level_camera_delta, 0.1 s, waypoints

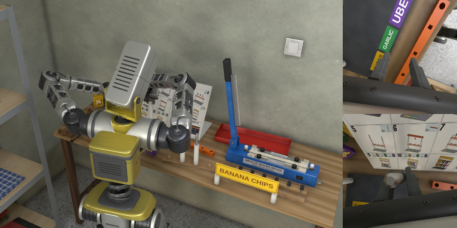R -112 1111 1843, 11 87 49, 98 0 -22, 23. L -295 1180 1727, 11 99 -2, -26 1 -97, 40. Base. Camera 1294, 0 54 84, 100 0 0

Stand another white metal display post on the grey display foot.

R500499500500501500477 L517519473503525509497 B500500500
